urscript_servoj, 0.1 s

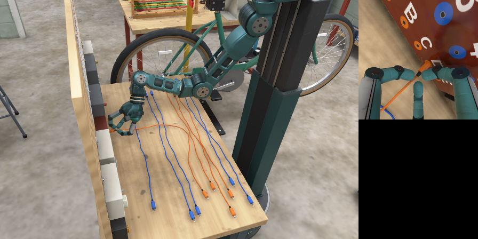R joints 15 26 83 36 -96 48, 631 -72 60, 63 -8 -77, 27 -91 32, 16, tips 0 -17 136, 14 8 136, -14 8 136. Torso joints 727. Base. Camera 796 858 938, -33 -67 -66, -91 41 5
servoj([0.2676, 0.4524, 1.4439, 0.6237, -1.6716, 0.8296])
rq_move(227)
set_thumb([0.000, -0.017, 0.136])
set_index([0.014, 0.008, 0.136])
set_middle([-0.014, 0.008, 0.136])
set_torso([0.727])
set_base([0.000, 0.000, 0.0000])

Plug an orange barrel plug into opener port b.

servoj([0.2841, 0.4216, 1.5116, 0.6239, -1.6960, 0.8585])
rq_move(226)
set_middle([-0.015, 0.008, 0.136])
set_base([0.000, 0.000, -0.0001])
